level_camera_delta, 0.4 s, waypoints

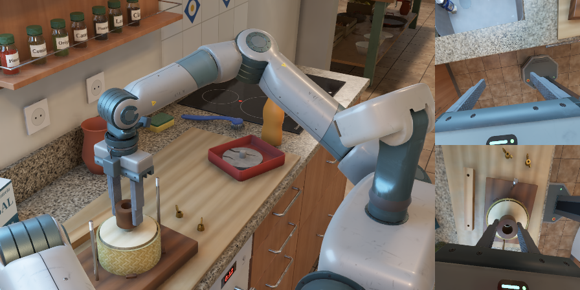R -184 706 969, 0 100 0, 82 0 -57, 51. L -186 627 433, 0 100 0, 50 0 87, 128. Base. Camera 1779, 1 48 88, 100 -2 0

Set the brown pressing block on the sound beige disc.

R500510500500500500490 L500500500500500500500 B500500500
